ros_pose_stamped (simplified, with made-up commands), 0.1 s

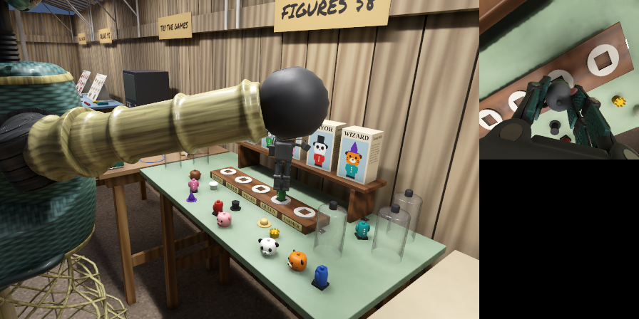R 741 -208 100, 0 1 -100, -67 -74 0, 42. Base. Camera 94 -955 505, 51 80 -32, 85 -53 2
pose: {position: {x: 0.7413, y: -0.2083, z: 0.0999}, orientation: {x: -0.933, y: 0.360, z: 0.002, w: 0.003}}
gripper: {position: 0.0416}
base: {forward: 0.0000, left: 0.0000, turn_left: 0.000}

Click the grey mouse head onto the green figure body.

pose: {position: {x: 0.7412, y: -0.2086, z: 0.1026}, orientation: {x: -0.933, y: 0.359, z: 0.002, w: 0.004}}
gripper: {position: 0.0318}
